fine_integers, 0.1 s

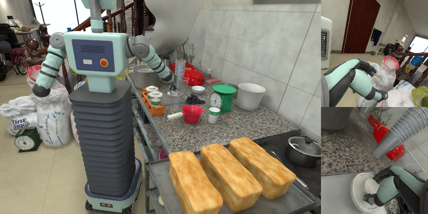R 546 -419 41, 0 0 -100, 89 -46 0, 37, tips 13 16 104, 17 65 105, 4 65 105. L 275 553 284, 91 4 -41, 7 -100 6, 53, tips 13 -6 105, 18 -72 106, 3 -72 105. Base. Camera -1064 -480 731, 88 9 -47, 12 -99 3
54647,-41930,4086,-26851,-16240,15,3705,1292,1553,10418,1696,6517,10524,357,6520,10471,27538,55270,28429,26258,1520,16917,5300,1265,-649,10475,1752,-7222,10564,326,-7196,10549,0,0,0

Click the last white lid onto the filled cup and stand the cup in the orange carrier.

53470,-43113,7952,-27173,-15697,36,2259,1490,3753,9868,1688,5017,10224,328,5714,10369,27504,55261,28445,26253,1522,16923,5321,1270,-596,10474,1746,-7161,10562,332,-7196,10540,10,1,2
